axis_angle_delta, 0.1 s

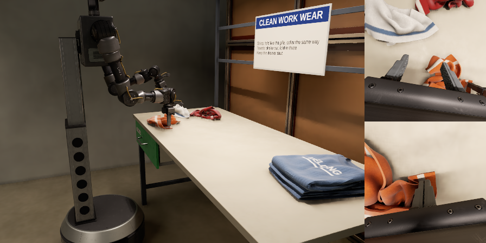R 465 -100 850, 0 5 -100, -1 -100 -5, 0. L 542 147 995, 43 -7 -90, -5 -100 5, 70. Base. Camera -133 -1889 1340, 35 90 -24, 93 -36 -1

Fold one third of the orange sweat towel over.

right position: -0.2 -0.7 -1.2; rotation: 1.00 0.05 0.03 1.3; gripper: 0.5
left position: 0.0 0.0 0.0; rotation: 0.02 -1.00 0.03 0.1
base: 0.0 0.0 0.0
